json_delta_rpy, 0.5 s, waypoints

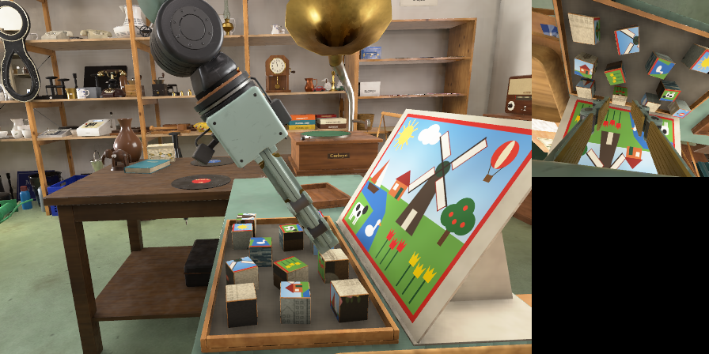R 849 -109 94, 53 8 -84, -12 99 1, 54. Camera 760 -625 307, 2 97 -24, 100 -3 -3

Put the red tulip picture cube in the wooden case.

{"arm": {"position": {"x": 2.6, "y": -1.7, "z": -41.9}, "rotation": {"roll": -0.6, "pitch": 0.4, "yaw": -1.6}}}
